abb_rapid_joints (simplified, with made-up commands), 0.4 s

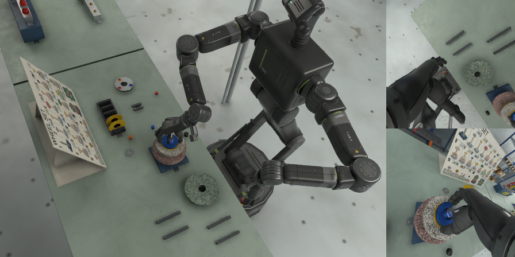R joints 81 8 -96 83 46 -93 107, 528 -5 981, 1 -1 -100, 87 -50 1, 65, tips 15 1 125, 24 82 126, 6 81 125, -10 43 56, -22 42 51. L joints 88 78 -92 111 97 -77 125, 394 319 1047, 8 -76 -65, 0 -65 76, 96, tips 15 31 111, 21 -125 111, 4 -125 113, -13 -125 109, -30 -120 89. Torso joints 392. Base. Camera 965 696 2294, -35 -45 -82, -87 48 11
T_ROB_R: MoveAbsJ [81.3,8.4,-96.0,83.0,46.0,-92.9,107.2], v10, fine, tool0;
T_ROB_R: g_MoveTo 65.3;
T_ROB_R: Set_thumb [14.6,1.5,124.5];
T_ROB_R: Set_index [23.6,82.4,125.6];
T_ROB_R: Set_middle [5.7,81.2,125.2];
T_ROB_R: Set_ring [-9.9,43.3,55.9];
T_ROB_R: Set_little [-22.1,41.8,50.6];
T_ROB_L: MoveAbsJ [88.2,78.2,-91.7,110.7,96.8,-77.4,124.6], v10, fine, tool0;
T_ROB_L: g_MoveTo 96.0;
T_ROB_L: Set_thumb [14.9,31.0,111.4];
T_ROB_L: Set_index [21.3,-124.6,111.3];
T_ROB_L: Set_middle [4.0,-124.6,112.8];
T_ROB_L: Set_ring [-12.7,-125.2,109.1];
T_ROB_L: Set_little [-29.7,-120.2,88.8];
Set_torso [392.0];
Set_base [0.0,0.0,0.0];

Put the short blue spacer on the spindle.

T_ROB_R: MoveAbsJ [81.1,8.5,-96.1,83.1,46.0,-92.8,107.3], v10, fine, tool0;
T_ROB_R: g_MoveTo 73.5;
T_ROB_R: Set_thumb [14.7,-2.8,124.4];
T_ROB_R: Set_index [23.7,87.4,125.6];
T_ROB_R: Set_middle [5.9,86.1,125.0];
T_ROB_R: Set_ring [-10.1,43.1,55.8];
T_ROB_R: Set_little [-21.8,41.8,50.5];
T_ROB_L: MoveAbsJ [88.2,78.2,-91.7,110.6,96.8,-77.4,124.6], v10, fine, tool0;
T_ROB_L: Set_thumb [14.8,31.4,111.3];
T_ROB_L: Set_index [21.3,-124.6,111.2];
T_ROB_L: Set_middle [4.1,-124.7,112.7];
T_ROB_L: Set_ring [-12.7,-125.4,109.0];
T_ROB_L: Set_little [-29.7,-120.3,88.7];
Set_base [0.0,0.2,0.0];
